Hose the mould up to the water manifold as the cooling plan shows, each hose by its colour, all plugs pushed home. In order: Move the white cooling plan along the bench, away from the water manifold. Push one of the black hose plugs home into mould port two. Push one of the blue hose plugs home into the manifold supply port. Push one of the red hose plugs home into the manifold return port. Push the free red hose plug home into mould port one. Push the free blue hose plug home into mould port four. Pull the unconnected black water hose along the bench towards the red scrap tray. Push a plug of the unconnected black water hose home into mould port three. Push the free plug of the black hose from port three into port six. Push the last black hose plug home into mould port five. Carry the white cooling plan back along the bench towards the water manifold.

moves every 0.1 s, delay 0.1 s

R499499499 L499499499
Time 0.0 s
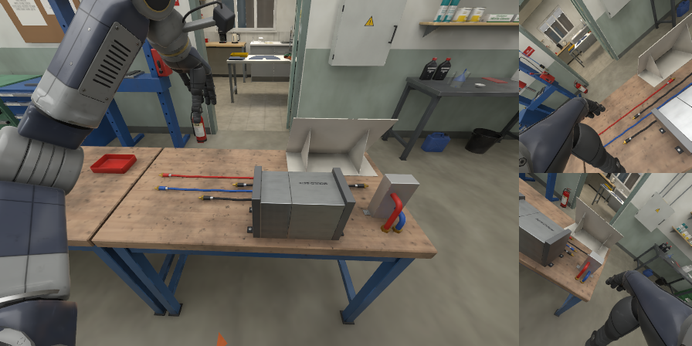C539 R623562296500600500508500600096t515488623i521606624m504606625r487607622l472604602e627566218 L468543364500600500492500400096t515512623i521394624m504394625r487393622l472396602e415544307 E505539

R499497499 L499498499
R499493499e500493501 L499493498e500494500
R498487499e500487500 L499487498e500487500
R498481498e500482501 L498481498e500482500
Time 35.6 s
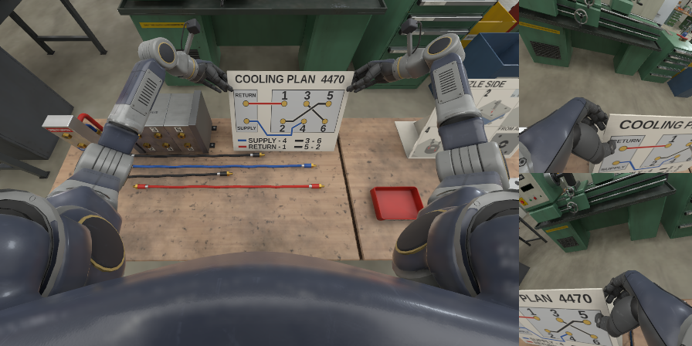C566 R578621384425565487516537592026t515526624i521567625m504567625r487568622l473569610e605586289 L475622385575565486516463408025t515473624i521433625m505433625r488432621l473430609e413598295 E500566

R518466496 L482466496
R513469494 L486469494e490485504
R509474494 L489475495
R506481496 L492482496
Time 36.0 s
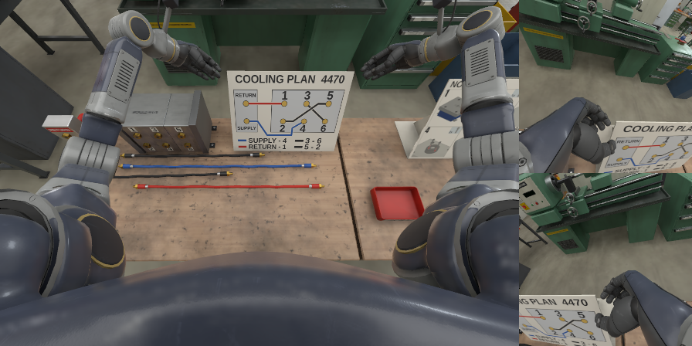C566 R587607384425565487516537592026t515526624i521567625m504567625r487568622l473569610e608579290 L466607384574565487516463408025t515473624i521433625m505433625r488432621l473430609e408593296 E500566

R503490498 L496491497
hold
hold
hold
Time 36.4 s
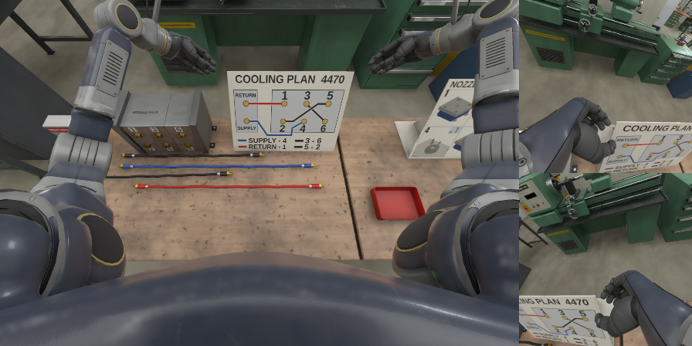C566 R589602383425565487516537592026t515526624i521567625m504567625r487568622l473569610e609577290 L464602384574565486516463408025t515473624i521433625m505433625r488432621l473430609e407591296 E500566

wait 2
R499500498
hold
R499499498
L500499499
hold
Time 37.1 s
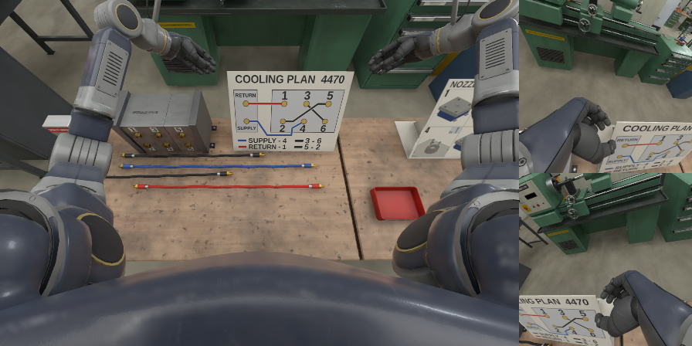C566 R589602383425565487516537592026t515526624i521567625m504567625r487568622l473569610e609577290 L464602384575565486516463408025t515473624i521433625m505433625r488432621l473430609e407591296 E500566

hold
R499501496501500497500 L497500494500500501500
R499505492501499494500e505501493 L493500488500501502500
R500508486502499491500e509504487 L488500479501501503500
R500511481502499487500 L484500472502502504500
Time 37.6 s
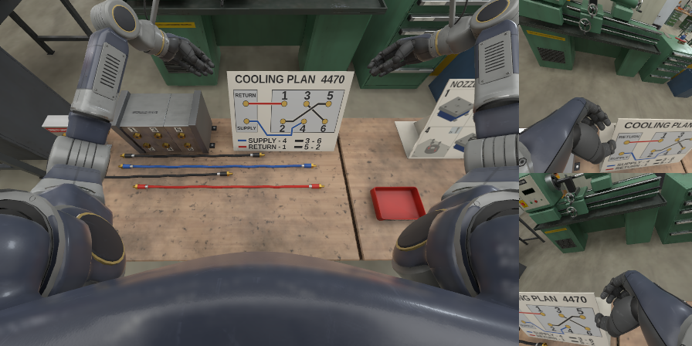C566 R589604381429570487518535592026t515526624i521567625m504567625r487568622l473569610e610577287 L462602380573567486516463408025t515473624i521433625m505433625r488432621l473430609e406591295 E500566

R500516475503498483500 L479500463502503506500
R500520471504497479500 L475501456502503507500e483510470
R499523468505497477500 L471501451502503507500e482511464
R499525466506497475500 L469502447502504508500e484512461
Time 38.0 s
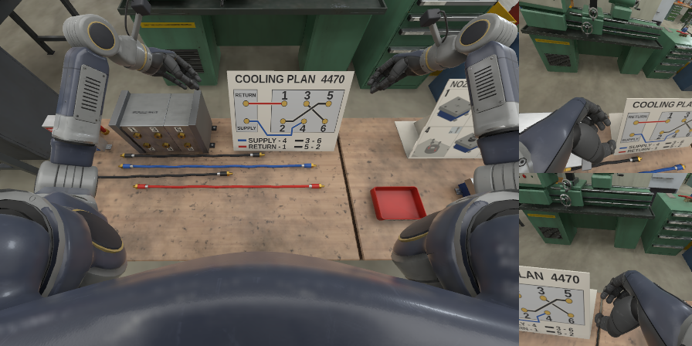C566 R590611372448585489523526594026t515526624i521567625m504567625r487568622l473569610e615582277 L454603367567573486516468407025t515473624i521433625m505433625r488432621l473430609e399596284 E500566

R499525466506497476500 L469504445503505510500e488514458
R499522469505497478500 L469506446504505511500e492514455
R500519474504497481500 L470514450507505514500
R500516479504498485500 L472524454510506519500
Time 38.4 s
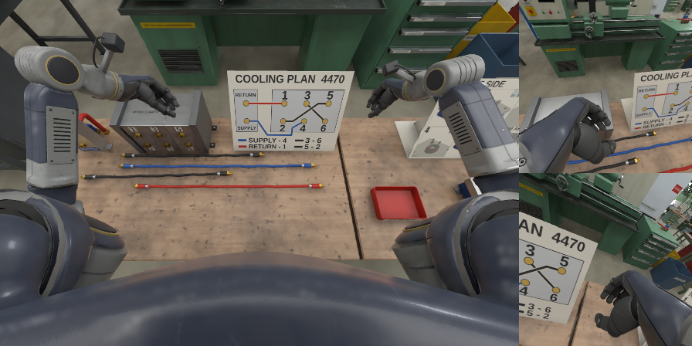C566 R591623358485599496525507597026t515526624i521567625m504567625r487568622l473569610e618588262 L438606342553584488515477404025t515473624i521433625m505433625r488432621l473430609e394603265 E500566

R500512485503498489500 L477524461513506521500
R500508490501499492500 L483518469514506522500e525522452
R500504494500499496500 L489505477514506521500
L494491482513506519500
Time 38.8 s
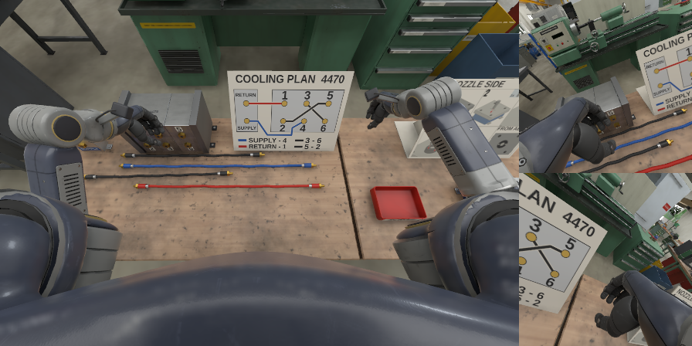C566 R592628352500600500523500597026t515526624i521567625m504567625r487568622l473569610e618591256 L428615328525597503511501401025t515473624i521433625m505433625r488432621l473430609e403614243 E500566

R500500499500500500500 L497483486510505516500
L499480489508504512500e502501495
L499483492506503509500e504503500
L500488495505502506500e505504502
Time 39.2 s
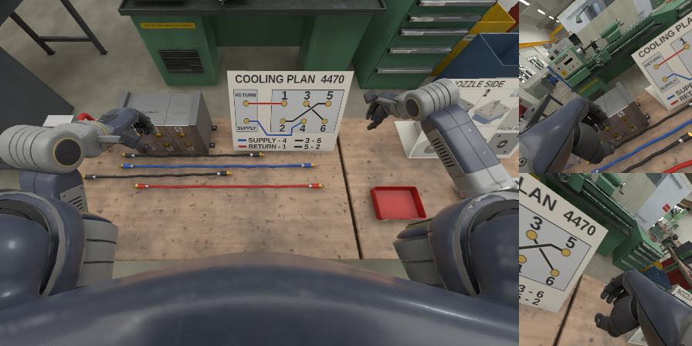C566 R592628352500600500523500597026t515526624i521567625m504567625r487568622l473569610e617591255 L426608323504598518502518402025t515473624i521433625m505433625r488432621l473430609e407616235 E500566

L500494497e503503502
Le501501502
L500500499500501500500
hold
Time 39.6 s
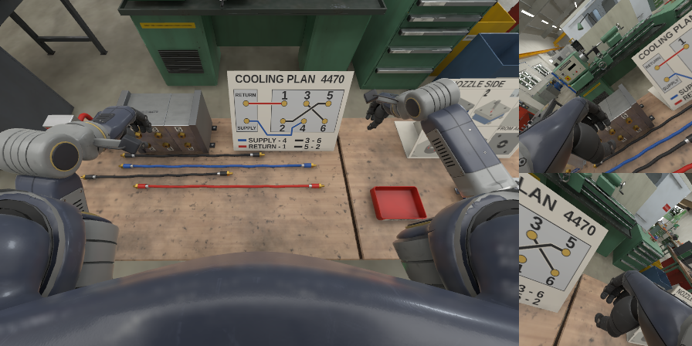C566 R592628352500600500523500597026t515526624i521567625m504567625r487568622l473569610e617591255 L426606322500598521500521402025t515473624i521433625m505433625r488432621l473430609e409617235 E500566

L499500498500500500500
hold
hold
L500499499
hold
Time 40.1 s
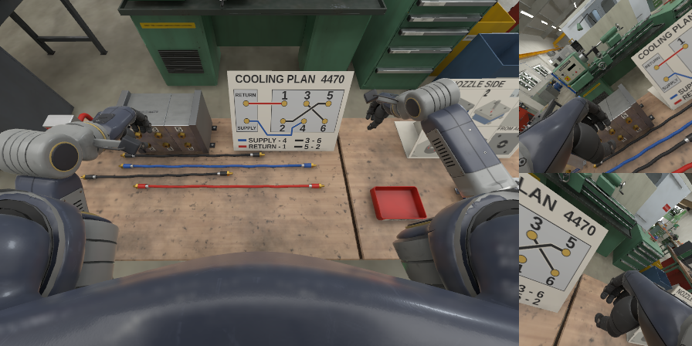C566 R592628352500600500523500597026t515526624i521567625m504567625r487568622l473569610e618591255 L426606322500598521499521402025t515473624i521433625m505433625r488432621l473430609e409618235 E500566

R500500500
hold
hold
hold
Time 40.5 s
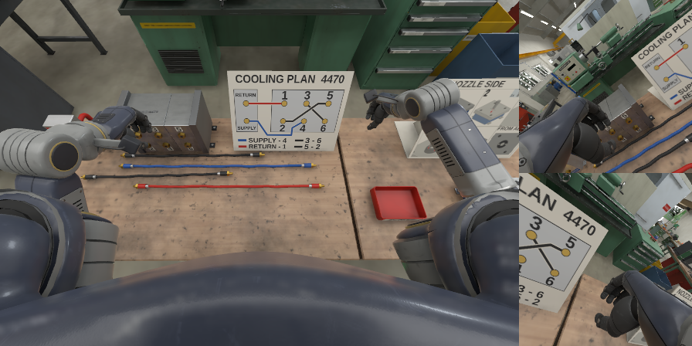C566 R592628352500600500523500597026t515526624i521567625m504567625r487568622l473569610e617591255 L426606322500598521499521402025t515473624i521433625m505433625r488432621l473430609e409617235 E500566

B500502500
B499506501
B498512502
B497517503
B497523504
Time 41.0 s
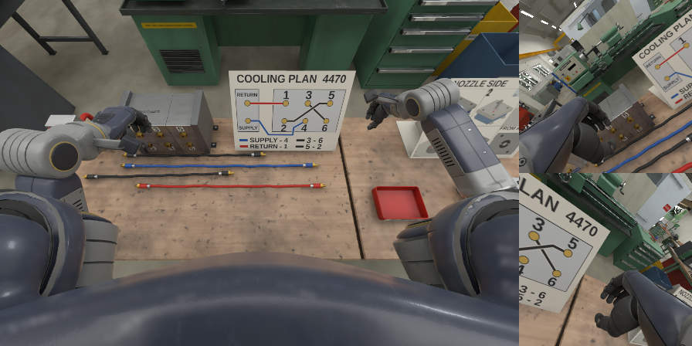C566 R592629352500600500523500597026t515526624i521567625m504567625r487568622l473569610e616591255 L426605322500598521499521402025t515473624i521433625m505433625r488432621l473430609e407617235 E500566

B496528505
B495534506
B494538507
B493543508
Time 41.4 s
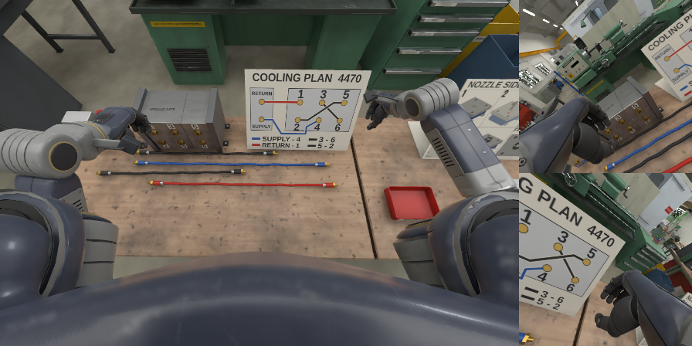C566 R592629352500600500523500597026t515526624i521567625m504567625r487568622l473569610e617591255 L426605322500598521499521402025t515473624i521433625m505433625r488432621l473430609e408617235 E500566

B492547509
B491551509
B491555510
B491559511
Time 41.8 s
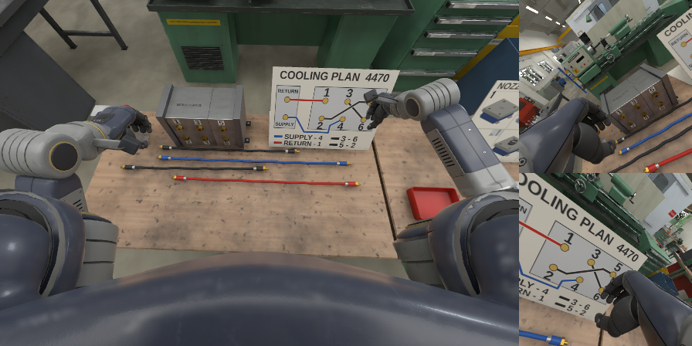C566 R592629352500600500523500597026t515526624i521567625m504567625r487568622l473569610e617591255 L426605322500598521499521402025t515473624i521433625m505433625r488432621l473430609e408617235 E500566

B490562511
B489564512
B489566512
B489568512
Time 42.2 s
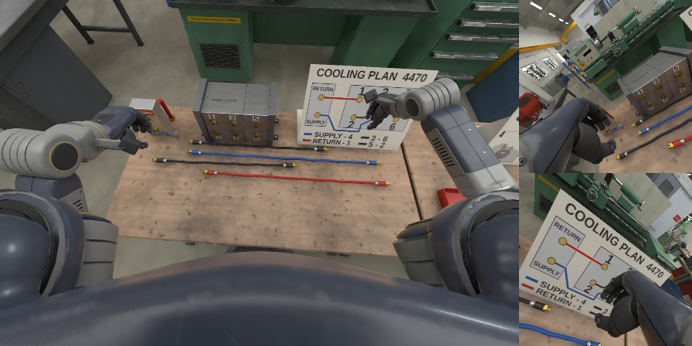C566 R592629352500600500523500597026t515526624i521567625m504567625r487568622l473569610e617591255 L426606322500598520499520402025t515473624i521433625m505433625r488432621l473430609e408617235 E500566

B489570513
B488571513
B488572513
B488572513
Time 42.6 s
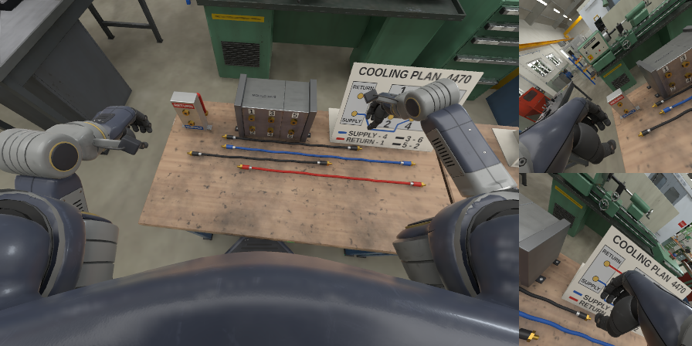C566 R592628352500600500523500597026t515526624i521567625m504567625r487568622l473569610e617591255 L426605322500598521499521402025t515473624i521433625m505433625r488432621l473430609e409617235 E500566

B489571513
B489570513
B489570513
B488568512
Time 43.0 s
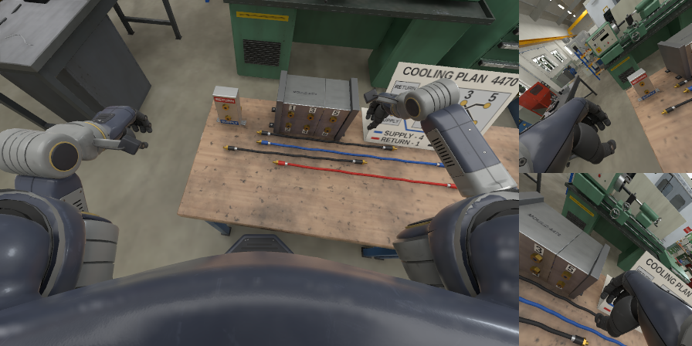C566 R592628352500600500523500597026t515526624i521567625m504567625r487568622l473569610e614591256 L426606322500598521499521402025t515473624i521433625m505433625r488432621l473430609e405617234 E500566

B489566511
B490563511
B490560511
B490557511
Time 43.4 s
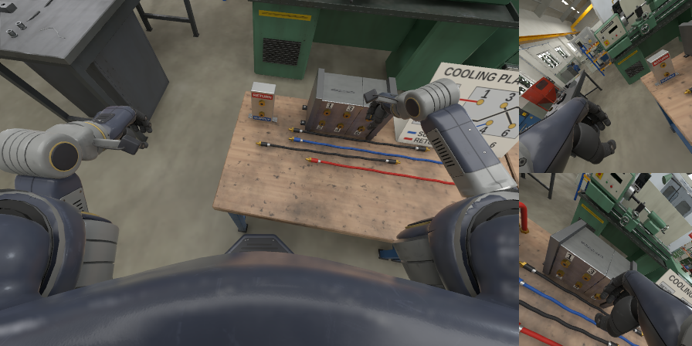C566 R592628352500600500523500597026t515526624i521567625m504567625r487568622l473569610e618591256 L426606322500598521499521402025t515473624i521433625m505433625r488432621l473430609e409617236 E500566

B491554510
B492550509
B493545508
B494541507
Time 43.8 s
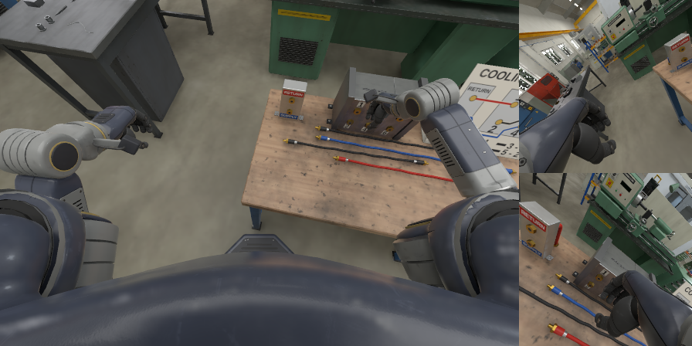C566 R592628352500600500523500597026t515526624i521567625m504567625r487568622l473569610e618591256 L426606322500598521499521402025t515473624i521433625m505433625r488432621l473430609e409617235 E500566

R502500499 B494536507
B495531506
B496526505
B497521503
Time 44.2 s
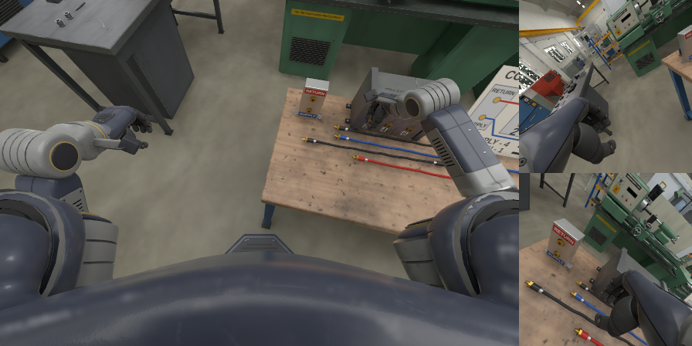C566 R592628352500600500523500597026t515526624i521567625m504567625r487568622l473569610e618591255 L426606322500598521499521402025t515473624i521433625m505433625r488432621l473430609e409617235 E500566

B498515503
B499509502
B500505501
B504508501
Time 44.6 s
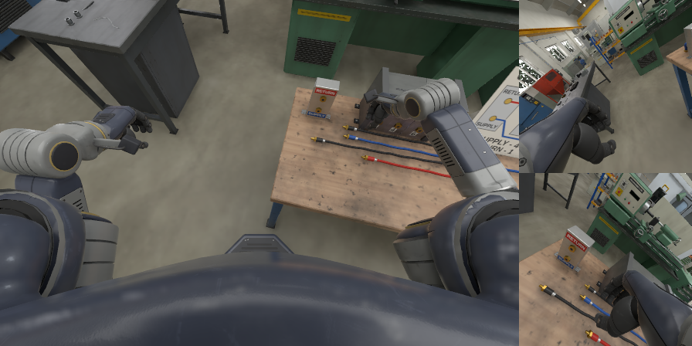C566 R592628352500600500523500597026t515526624i521567625m504567625r487568622l473569610e618591256 L426606322500598521499521402025t515473624i521433625m505433625r488432621l473430609e410617236 E500566

B512519504
B520531507
B525539508
B524538508
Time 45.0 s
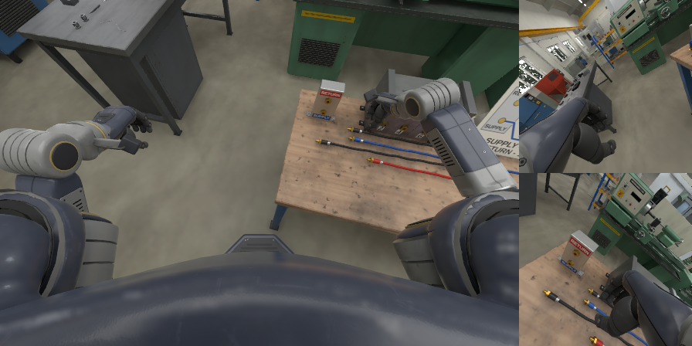C566 R591629353499600500523500597026t515526624i521567625m504567625r487568622l473569610e614591258 L425605323499598521499521402025t515473624i521433625m505433625r488432621l473430609e405617237 E500566

B519530507
B511517504
hold
hold
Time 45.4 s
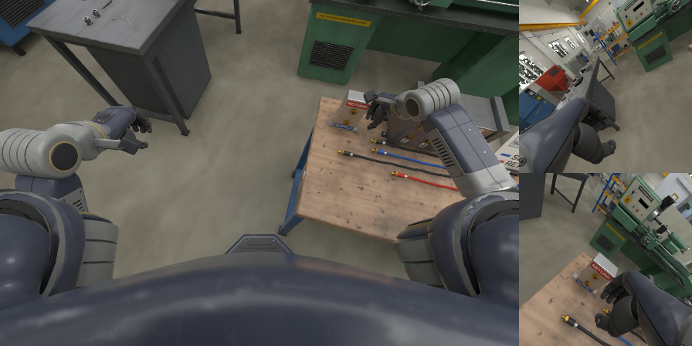C566 R593628351501600499523501597026t515526624i521567625m504567625r487568622l473569610e621591253 L427607321501598520499520402025t515473624i521433625m505433625r488432621l473430609e412617233 E500566

hold
hold
hold
hold
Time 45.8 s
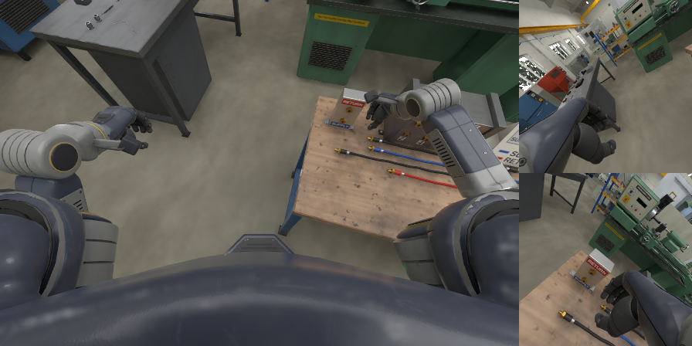C566 R591628352500600500523500597026t515526624i521567625m504567625r487568622l473569610e616591257 L426605322500598521499521402025t515473624i521433625m505433625r488432621l473430609e407618237 E500566

hold
hold
hold
R501501498
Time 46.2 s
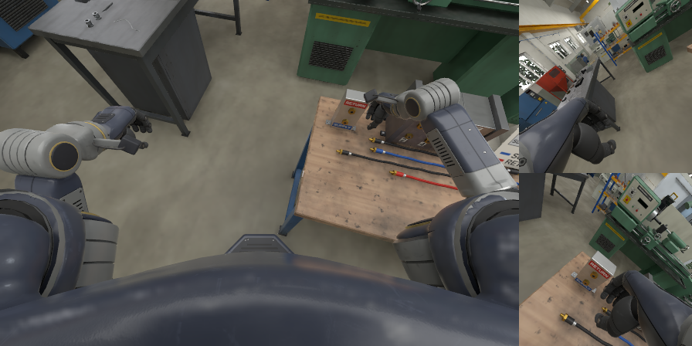C566 R592628352500600500523500597026t515526624i521567625m504567625r487568622l473569610e618591255 L426606322500598520499520402025t515473624i521433625m505433625r488432621l473430609e409617235 E500566

R500507499
R500515499
R502525497500501500500
R503533495
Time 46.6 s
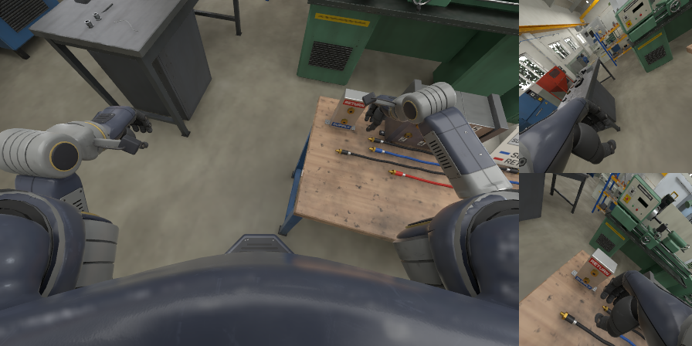C566 R592632352500600500523500597026t515526624i521567625m504567625r487568622l473569610e617593255 L426606322500598521499521402025t515473624i521433625m505433625r488432621l473430609e409617235 E500566

R504541494500502500500e490517488
R505546494e489517488
R504542494501501500500e488516490
R503534495501501500500e490513492
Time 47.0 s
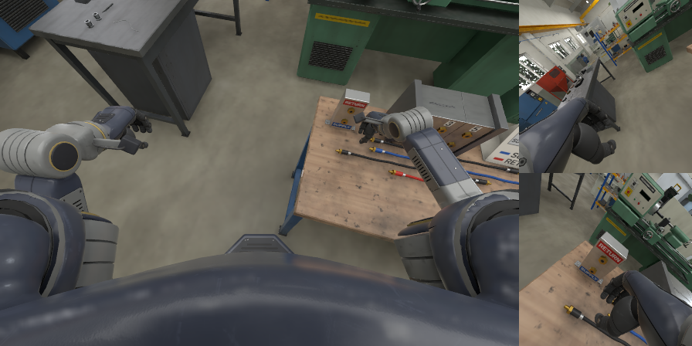C566 R594646350500600499525501597026t515526624i521567625m504567625r487568622l473569610e612600250 L426605322500598521499521402025t515473624i521433625m505433625r488432621l473430609e409617236 E500566

R501523497
R501515497
R500507498
hold
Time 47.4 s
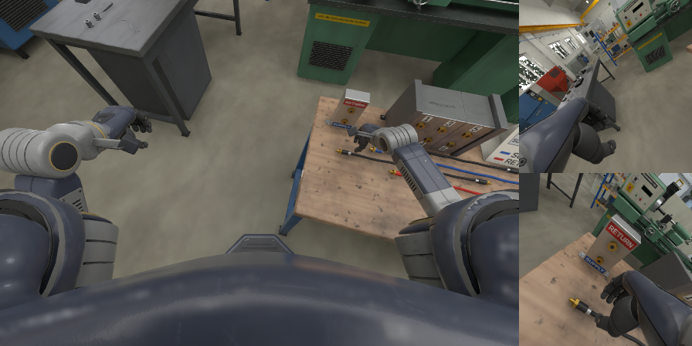C566 R595660349500600500526500597026t515526624i521567625m504567625r487568622l473569610e609604247 L426605322500598521499521402025t515473624i521433625m505433625r488432621l473430609e408617236 E500566

hold
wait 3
R500499500
hold
hold
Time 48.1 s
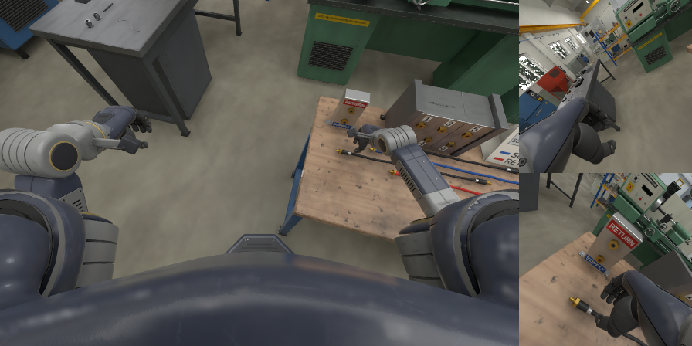C566 R595661349500600500526500597026t515526624i521567625m504567625r487568622l473569610e609605247 L426605322500598521499521402025t515473624i521433625m505433625r488432621l473430609e408617236 E500566

hold
R497505500500501500500
R494513500
R491520501
R492523501500501499500
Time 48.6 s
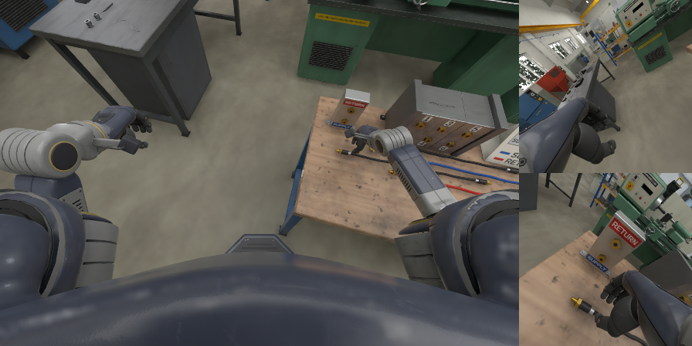C566 R594664349500600500527500596026t515526624i521567625m504567625r487568622l473569610e607606248 L426605322500598521499521402025t515473624i521433625m505433625r488432621l473430609e408617236 E500566

R494522500
R497518500
R500513499e498501502
R500508498
